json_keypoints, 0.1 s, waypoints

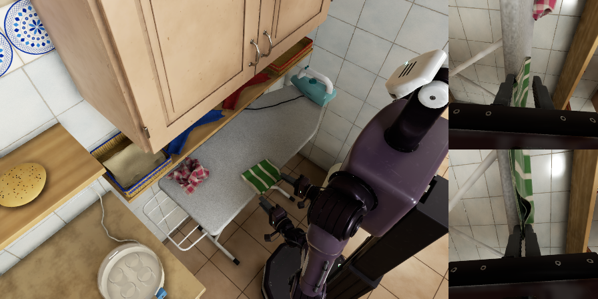R 363 -98 887, 99 4 -11, 11 0 99, 6. L 353 75 900, 96 -24 -16, 15 -4 99, 30. Base. Camera 51 623 2140, 40 -42 -81, -74 -67 -2
{"right": {"points": [243.8, -102.9, 899.6, 361.7, -98.2, 874.2, 364.4, -98.2, 899.5]}, "left": {"points": [237.9, 103.3, 918.9, 356.6, 73.8, 924.6, 349.1, 75.7, 875.6]}, "base": [0.0, 0.0, 0.000]}

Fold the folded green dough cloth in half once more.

{"right": {"points": [242.5, -105.5, 899.8, 360.2, -98.8, 873.7, 363.1, -98.7, 900.2]}, "left": {"points": [237.2, 96.8, 919.0, 355.9, 67.1, 925.8, 348.8, 69.1, 876.8]}, "base": [0.0, -0.7, 0.000]}
